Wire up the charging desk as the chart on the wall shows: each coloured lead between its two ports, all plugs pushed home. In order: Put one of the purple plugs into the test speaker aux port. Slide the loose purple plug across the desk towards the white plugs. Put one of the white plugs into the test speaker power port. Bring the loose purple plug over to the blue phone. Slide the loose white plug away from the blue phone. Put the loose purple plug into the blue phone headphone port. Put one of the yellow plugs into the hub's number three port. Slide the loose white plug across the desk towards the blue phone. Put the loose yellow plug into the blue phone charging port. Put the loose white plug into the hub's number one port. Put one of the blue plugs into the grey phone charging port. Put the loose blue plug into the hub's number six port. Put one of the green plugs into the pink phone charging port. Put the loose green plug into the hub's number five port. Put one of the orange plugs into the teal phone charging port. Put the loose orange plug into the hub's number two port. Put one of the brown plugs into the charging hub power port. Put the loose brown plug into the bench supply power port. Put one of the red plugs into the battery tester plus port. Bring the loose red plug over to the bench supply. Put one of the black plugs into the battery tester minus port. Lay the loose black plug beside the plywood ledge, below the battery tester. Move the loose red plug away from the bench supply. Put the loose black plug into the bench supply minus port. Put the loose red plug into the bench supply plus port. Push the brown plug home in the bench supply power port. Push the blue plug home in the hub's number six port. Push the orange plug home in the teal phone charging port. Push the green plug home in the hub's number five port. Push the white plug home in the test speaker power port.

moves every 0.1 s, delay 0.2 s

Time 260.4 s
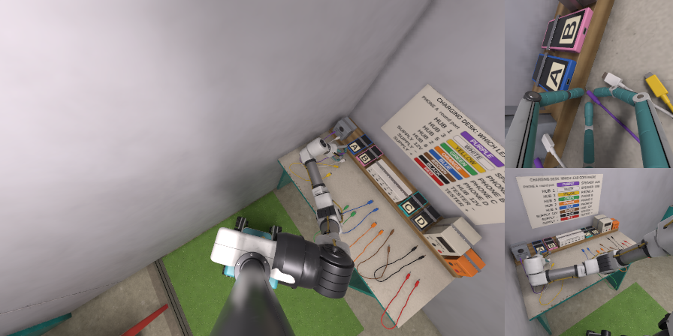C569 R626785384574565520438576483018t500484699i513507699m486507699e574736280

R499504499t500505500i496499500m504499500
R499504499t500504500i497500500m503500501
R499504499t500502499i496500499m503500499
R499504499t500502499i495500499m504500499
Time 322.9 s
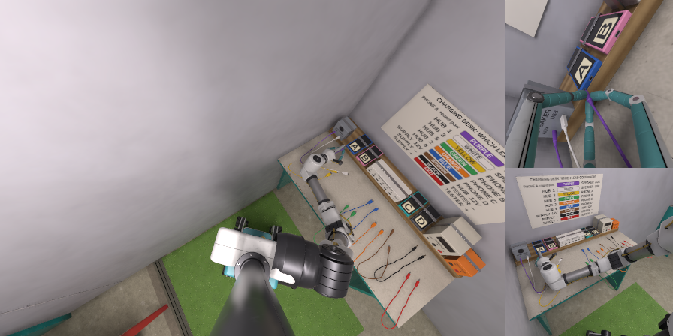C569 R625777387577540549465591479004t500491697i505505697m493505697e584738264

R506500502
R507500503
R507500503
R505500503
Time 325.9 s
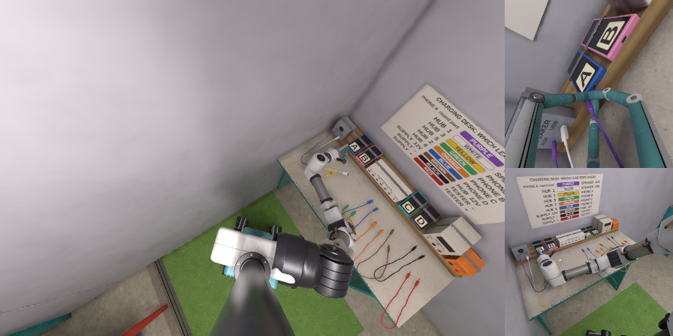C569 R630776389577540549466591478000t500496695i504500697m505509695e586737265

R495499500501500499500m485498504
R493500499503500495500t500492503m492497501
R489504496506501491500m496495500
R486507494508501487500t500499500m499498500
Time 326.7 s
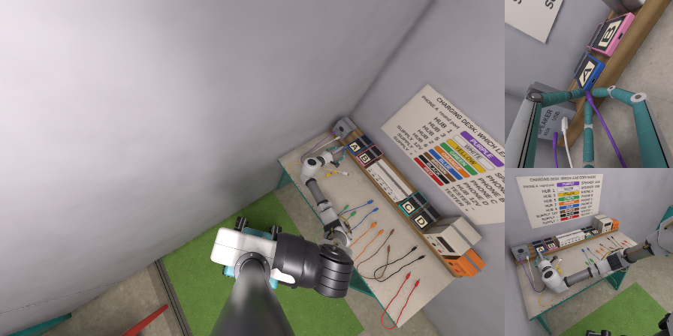C569 R625777387583523551480597488014t500487700i512506700m488507700e581739265

hold
hold
Rt500503500i497499500m503498500
R499500498499499500500t500506500i495498500m505497500
R501500499m505497500
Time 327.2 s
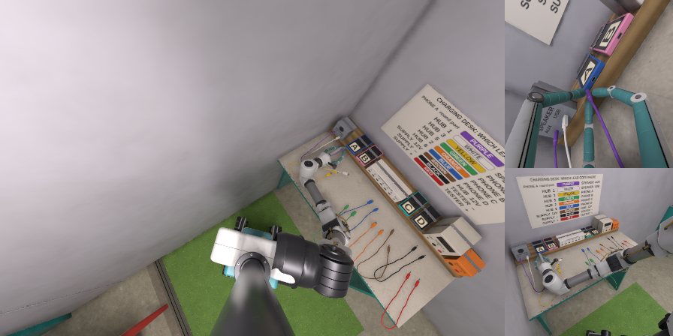C569 R625777387584520551482598490013t500487700i512506700m489507700e581739265

R502500500t500502500i495497500m505497500
R504500502t500505498i494496497m507496497
R504500502t500512495i485491493m516491493
R504499502t500519492i477486488m524486488
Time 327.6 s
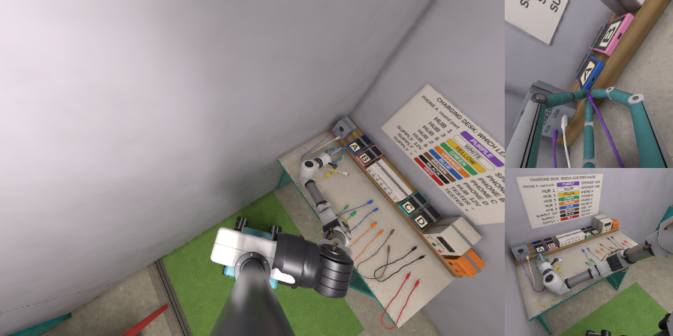C569 R625777387583521552482598489006t500491700i509505700m492505701e582739265

Rt500518492i476485488m524486487
Ri476485488m524485487
hold
Rt500516494m524486488
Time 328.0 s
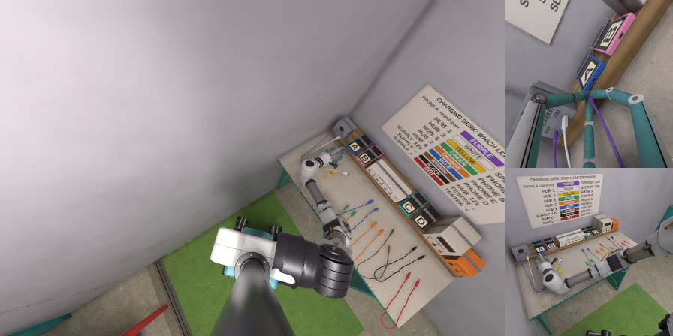C569 R626777388583521552482598489003t500494698i508505699m493505699e582739265

hold
R503500501t500517493i474484486m526485486
R504500502i473484486m527484486
R506500503
R507500504
R507500504
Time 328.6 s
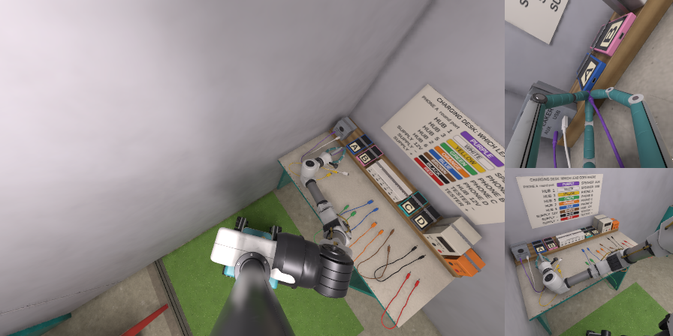C569 R626777388583521552482598489002t500494698i508505699m493505699e582739266

hold
hold
R507499503t500519492i470482484m530483483
R508499504t500521492i468481483m532482482
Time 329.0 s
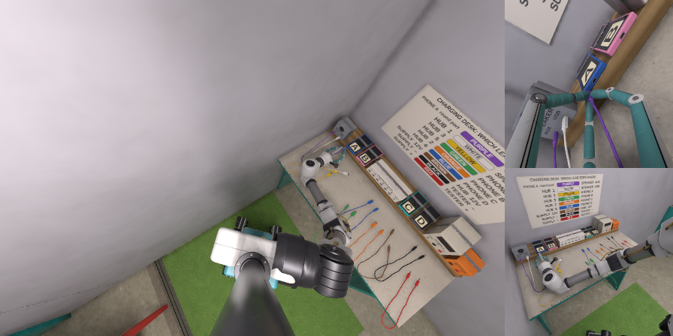C569 R627777389583521552482598488002t500494698i508505699m493505699e583739266

R509499504i467481482
R509499504i468481483m532481482
R509499504
Ri468482482
Rt500523490i468481483m531481483
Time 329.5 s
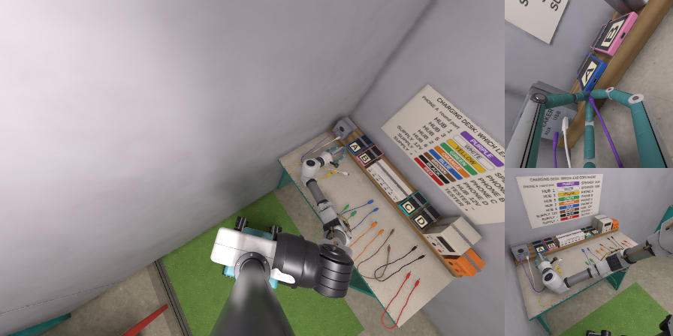C569 R628776389583521552482598488002t500495698i508505699m494505699e584738267

hold
hold
R509500503t500523490i466479481m533479481
R510499503
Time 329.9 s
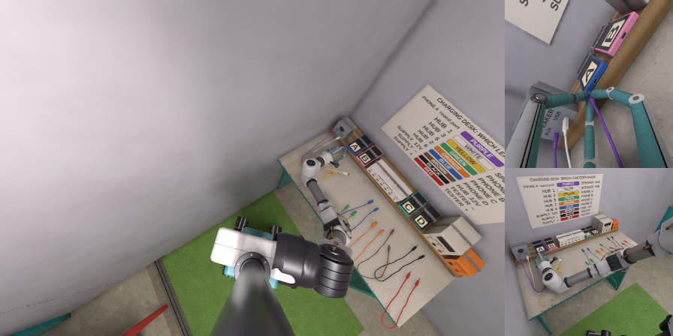C569 R628776389583521552482598488002t500496697i508506699m494505699e584738267

R510499504t500524489i465479480m534479480
R507502504i469485482m532487482
hold
Rt500491504i500504502m501505502
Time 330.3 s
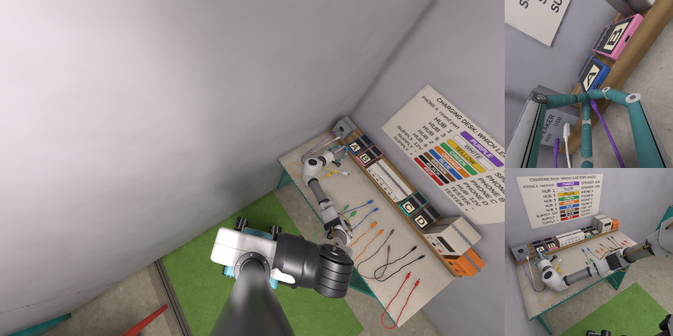C569 R630775390583521551482598489000t500499696i505499697m494498698e584738267

R501503501500500500500i498503502m504503502
hold
Ri494502500
Rt500506498i485497494m515498494
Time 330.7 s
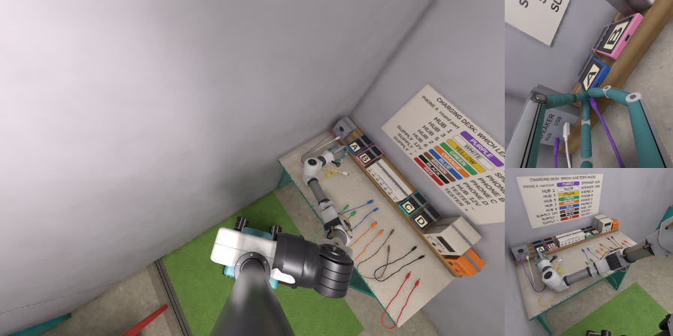C569 R630776390583521552482598489001t500495698i508499700m492497700e583738267

R502501501t500504499i487498495m513499495
R500499500t500498500i495502497m505503497
R498498499t500490502i504507500m496508500
R497497498t500488502i506508500m493510500
R495497497t500490502i507508501m495509501
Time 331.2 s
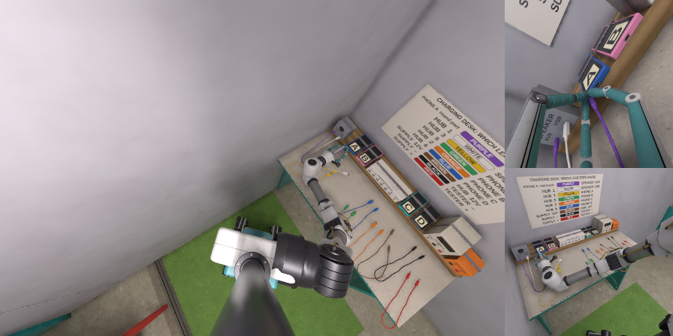C569 R629776389583521551482598489001t500496697i508500699m491498699e583738267

R493496496
R490496494i502501500
R486494492i500499500
R486495492
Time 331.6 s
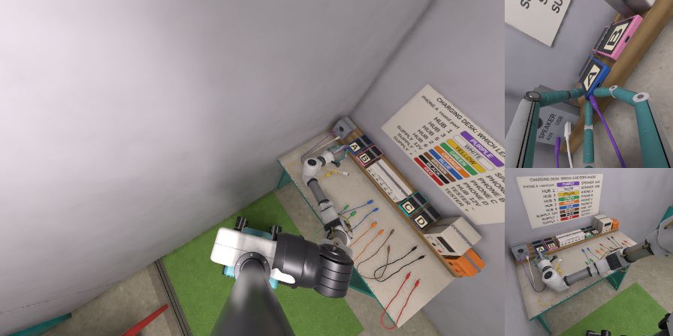C569 R628775388583521551482598489019t500484699i514509699m486508699e583738265

hold
hold
hold
hold
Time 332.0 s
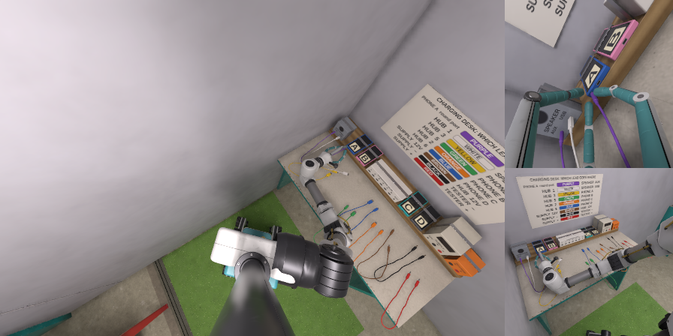C569 R624773386583521551482598489019t500484699i514508699m486508699e582739263

R497503499t500502499i498499499m502499499
R496507498t500508497i490494496m510494496
R494511498501500499500t500501500i498499500m502498500
R494511498t500507498i491495497m509494497
R496508498t500497502i505503503m495503502
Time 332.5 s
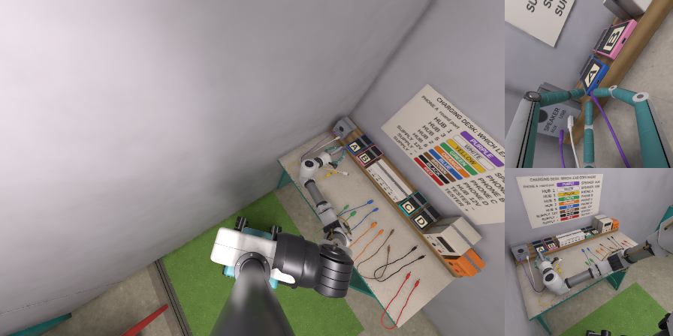C569 R623774386583521551482598489007t500489697i508505697m492505697e581739263

R498504499
Ri506504503m494505503
Rm498502501
Ri500501500
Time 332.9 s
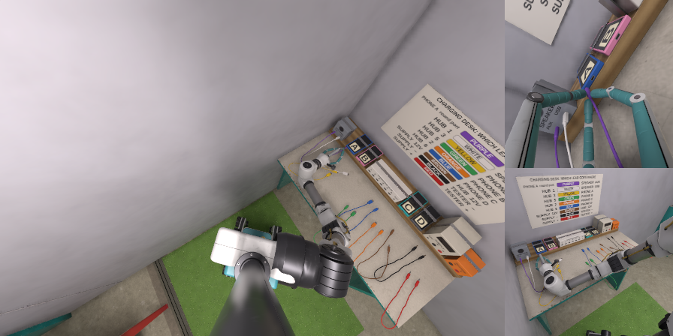C569 R622777386583520552483598490014t500487699i512507700m488506699e581740264

Ri499500499
Rm500499500
hold
R499500500t500505500i496497500m505497500
R499501500
Rt500505500m505497500
Rt500505500i496498500m505497500
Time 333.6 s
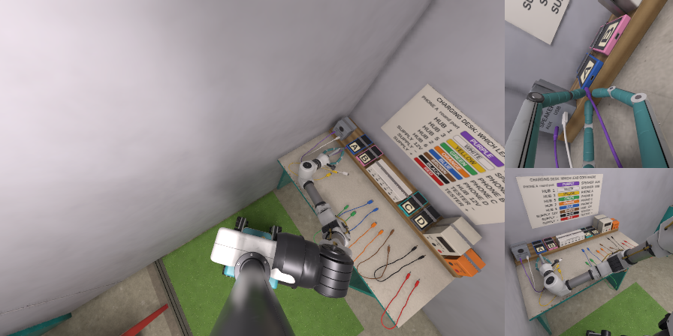C569 R623777386583520552483598490007t500490699i509505699m491505700e581740264

Rt500501500i496498500m505497500
Rt500499500i496498500m505497500
Ri495497500m506497500
Rm502499499
Rt500503499i497499499m505498498
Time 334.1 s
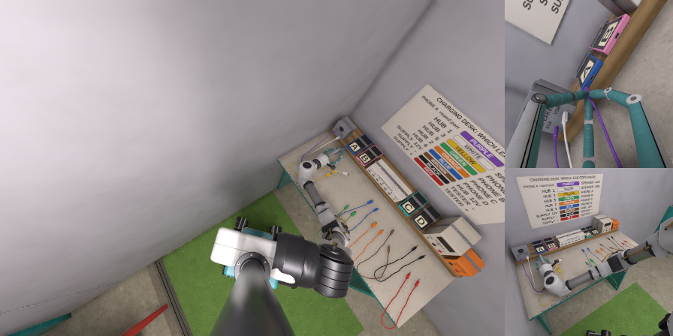C569 R622777386583520552483598490001t500491700i506503700m495502701e581740264

Rt500509497i489495495m512494494
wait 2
R501500501t500508497i489494495m512493495
R503500502t500509497i488493495m514492494
R504500502t500510496i487493494m515492493
R505499503t500511496i485492493m517491493
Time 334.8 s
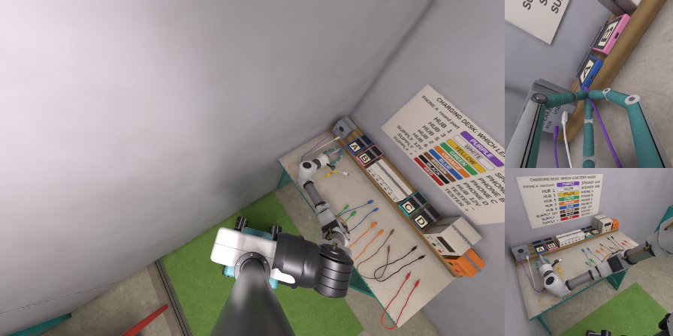C569 R623777386583520552483598490000t500493699i504502699m496502700e581740264

R506499503t500512496i484491493m518490492
Rt500512495i483490492m519489491
Rt500513495i481489491m520488490
Rt500514494i480488490m522487489
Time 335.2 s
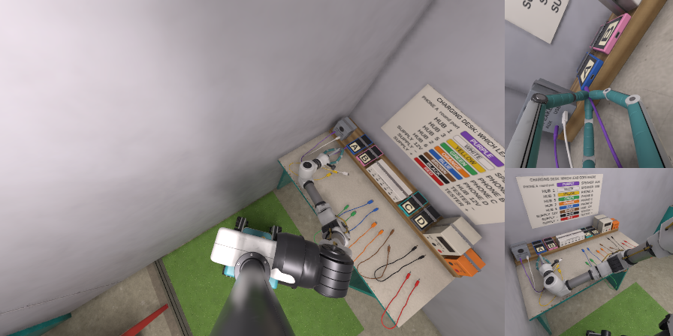C569 R623777386583520552483598489000t500494699i505503699m497502700e581740265

Rt500515494i479488490m523487489
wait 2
R507500503
R508500503
R509499504
R510499504
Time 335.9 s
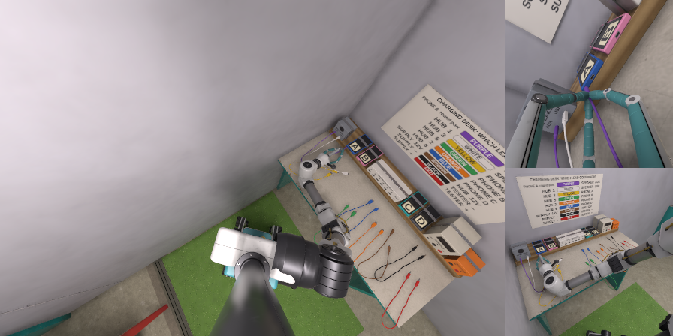C569 R624777387583520552483598489000t500495698i504503699m497502699e582740265

hold
hold
R511499504
hold
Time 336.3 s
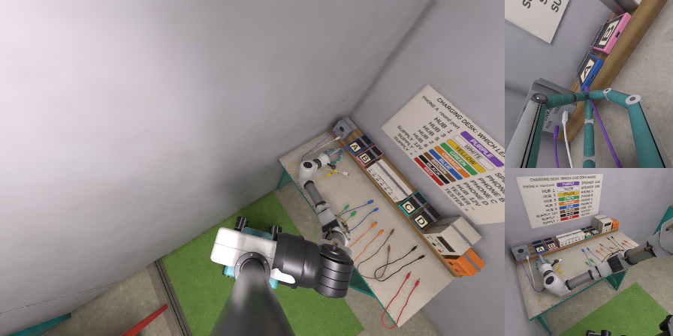C569 R624777387583520552483598489000t500495698i505503699m497502699e583740265

R512499504
R513499504
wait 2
R509500503
hold
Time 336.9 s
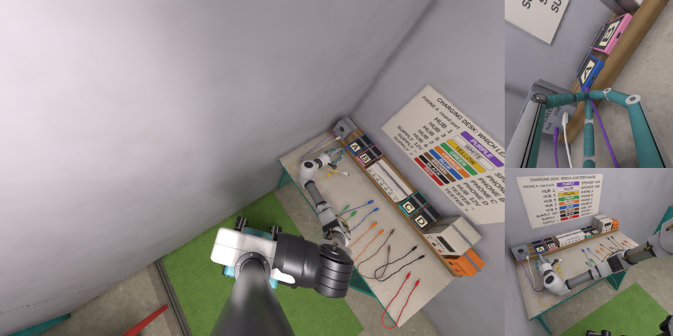C569 R625777387583520552483598489000t500495698i505503699m497502699e583739265

hold
R506500502t500512495i481489491m519488490
R503500500t500503499i492495496m508495496
R500500498t500493501i504502499m494503499
R496500496t500489502i509505501m490505501
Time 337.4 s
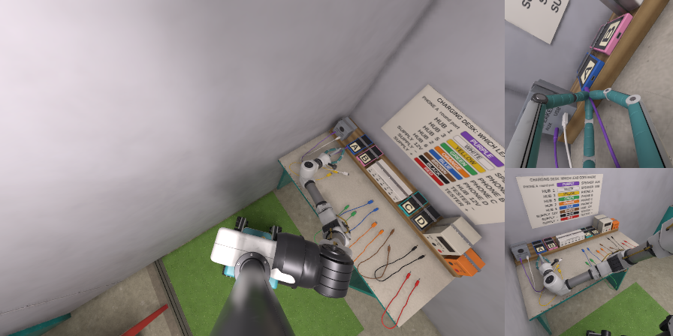C569 R625777387583520552483598490000t500495698i505503699m497502699e583739265

R488500491500501500500i510505501m488506501
R477498486499500501500
R473491484496500506500t500499500i502501500m498501500
R474483485492500511500m501500500
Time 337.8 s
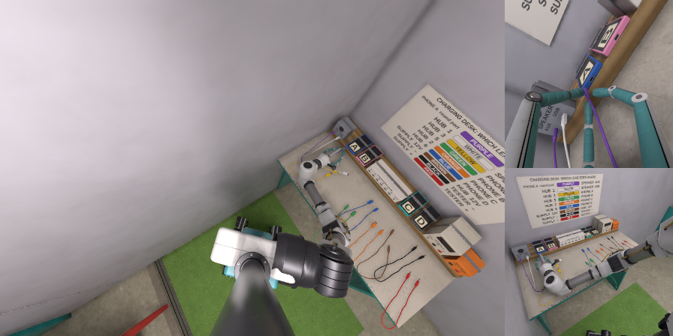C569 R621777384583521551482598489019t500484700i514508699m485508699e580740262

R480474489490501516500i499500500
R484469489489501517500t500497500i502501500m498501500
R482468481489500517500t500496500i503502500m496502500
R477470470489500517500
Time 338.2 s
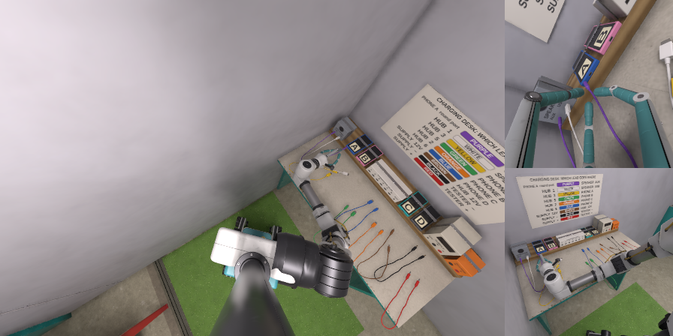C569 R614771380579538548468592480020t500483700i514508699m486508699e580742259

R471476458489500518500t500498500i502501500
R468481451488500519500
R466489447488501519500
R465494446487501520500
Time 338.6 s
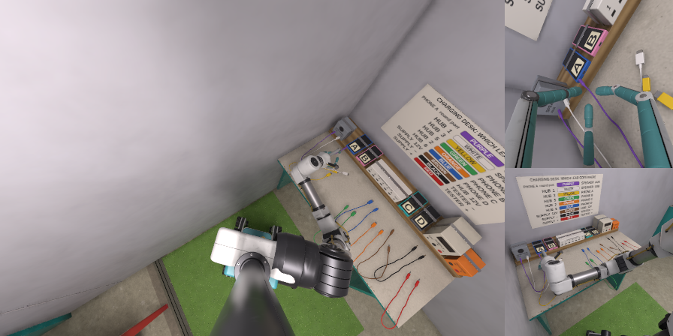C569 R605763368568559543450581469028t500480700i517510699m482510699e581743253

R465500447488501519500
R467503451488501518500
R473507459490501515500
R479507469492501512500
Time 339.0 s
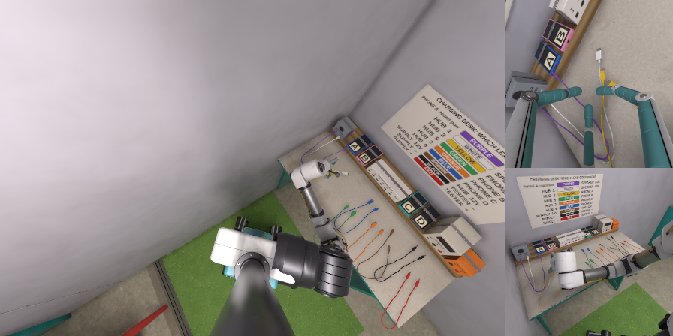C569 R593764350553578533434563459028t500479700i518510699m482510699e577745247

R487506481
R493503491497500504500
hold
hold
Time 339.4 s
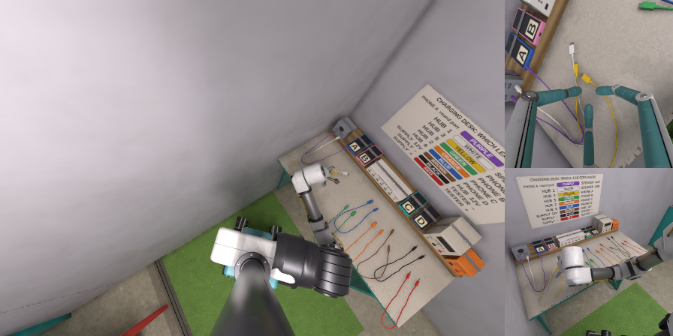C569 R587766342544585527427552455028t500479700i518510699m482510699e574747244

hold
R505506503500501500500
R511513507500502500500
R520522512500503500500
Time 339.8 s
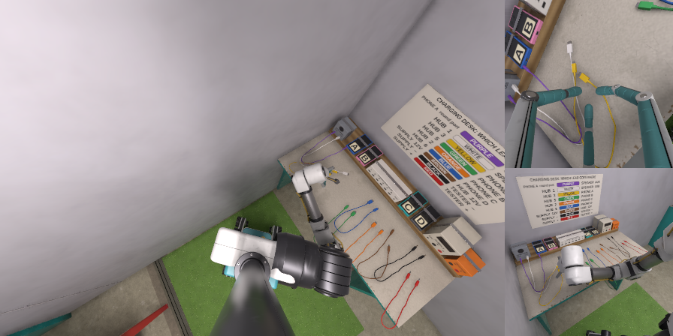C569 R588766342544586527427551455028t500479700i518510699m482510699e574747244

R526528516500503500500
R529532517501503500500
R527534516
R519532511
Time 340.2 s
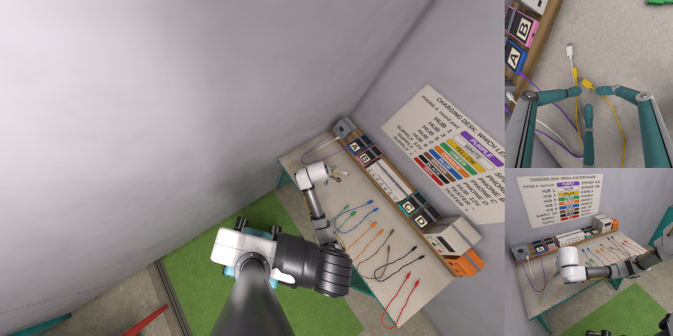C569 R595774346545586525425551457028t500479700i518510699m482510699e577746245

R511527506
R504520502
R500513500t500503500i498499500m502499500e497502497
Rt500506500i496498500m504498500e497502498
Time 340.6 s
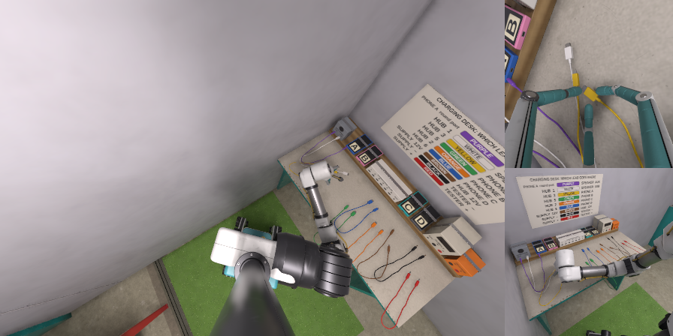C569 R601784350545586525425551458028t500479700i518510699m482510699e578745244

R498504499m504498500
R499504499t500506500i496499501m504499501
R499504499i496499501m504499501
Rt500502499i498501500m502501500
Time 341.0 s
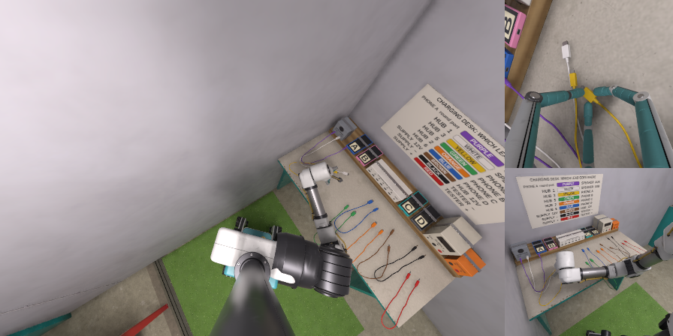C569 R601785350545586525425551458017t500486700i514506699m486506699e577746244

R499503499t500503498i496500498m505499498
R500499499t500499500i496501500m504501500
R499493499t500499501
R499484499i495501501m505502501
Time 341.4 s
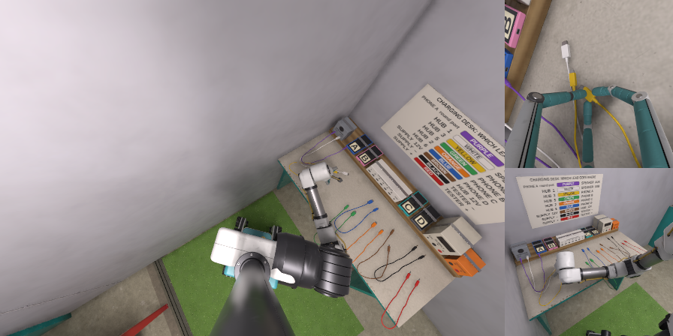C569 R601785350545586525425551458013t500489698i513505699m487505699e577746244

R499479500
R499482499i494500499m506500499
Ri494499498m506499498
Ri493499498m507498498
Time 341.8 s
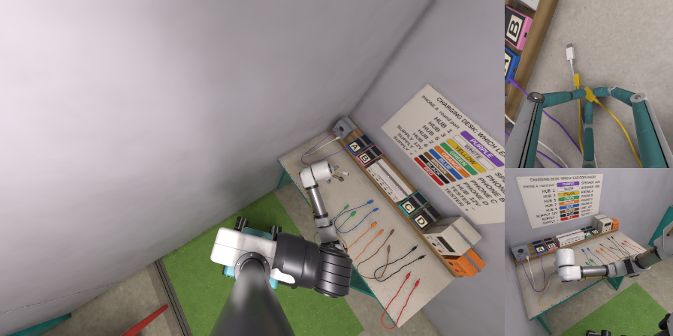C569 R601780350545586525425551458015t500488700i513507701m487507701e578745245

Rm507498497
Ri492499498m508498497
Ri492498497
R498501499500500499500m508498497
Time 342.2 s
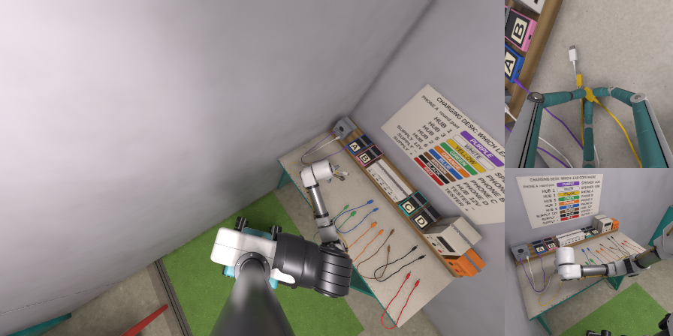C569 R601779349545586525425551458014t500488700i513507701m487507700e578745245

R492503496501499498500i491498497m509498497
R485506492502499496500
R485513492502498495500i490498497
R490518494502498495500t500498500i492500497m508500497
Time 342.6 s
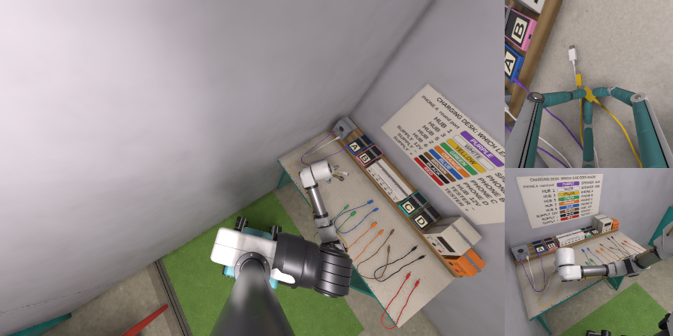C569 R599780348546585526426553458014t500488700i513506700m488506700e577746244

R495517497t500492500i497503497m502503497
R498511499t500492500i499504497m501504497
Ri500503498m500504498
Ri500502499
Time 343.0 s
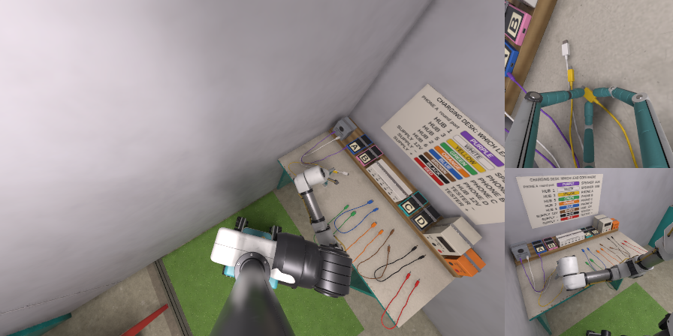C569 R597784347549582528429557457021t500481700i513509698m486509698e576746240

Ri501501500m500501500
Rm499500500
R499499499i502500500m498500501
R499498500i502500501m498500501
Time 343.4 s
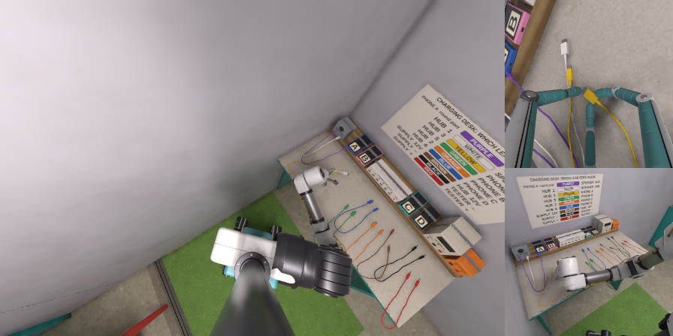C569 R597785348549582529430557458025t500480700i514511698m486511698e577746240

Ri502499501m498499501
R499499500i502499501m498499501
Ri501499501
hold
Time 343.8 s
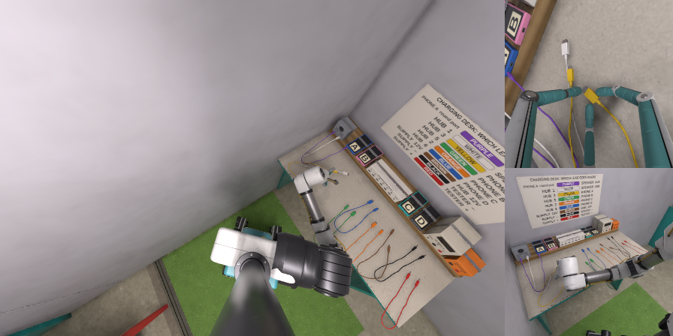C569 R597784348549582528429557457028t500480700i518510699m482510699e577746240

hold
R499500499499504503500
R499501500498507506500
R499502500
R499504500499504503500t500503500i497499500m502499500
R499505499t500505500i496498500m504498500
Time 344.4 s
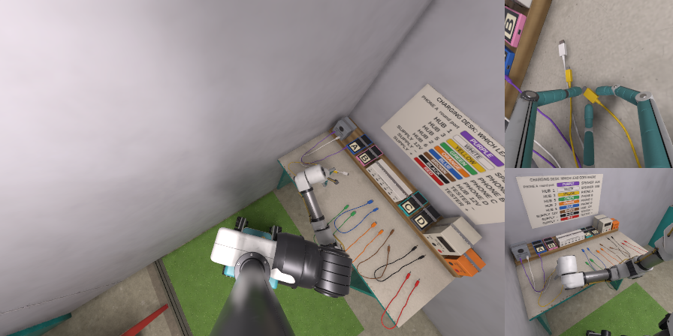C569 R597784347547585525425553461028t500480700i517510700m482510699e575747243

R499505499t500505500i496498500
R499505499t500505500i496498500m504499500
Rt500504500i496499501m504499501
R500505499t500501499i499501500m501501500
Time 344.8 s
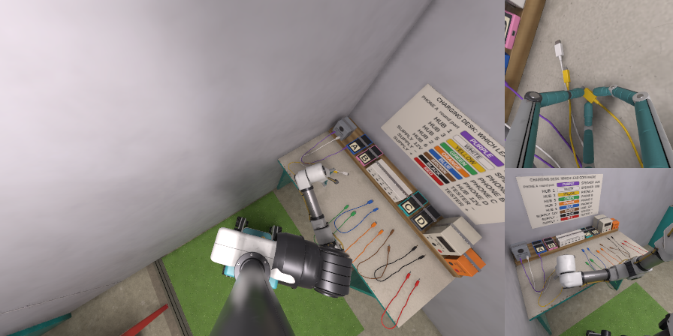C569 R597785348546585524424552462017t500486700i514506699m486507699e575747243

R500504499t500503499i495500499m504500499
R500503500t500502499i495500498
R500500500
R500496500
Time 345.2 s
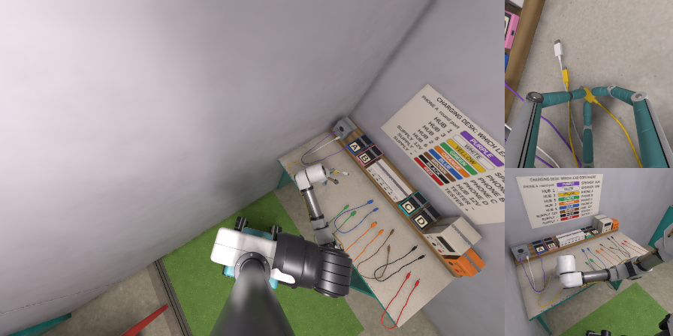C569 R597785348546585524424552462013t500489699i513504699m486505698e575747243

R499492499
R499486499
R499482499
R499485500
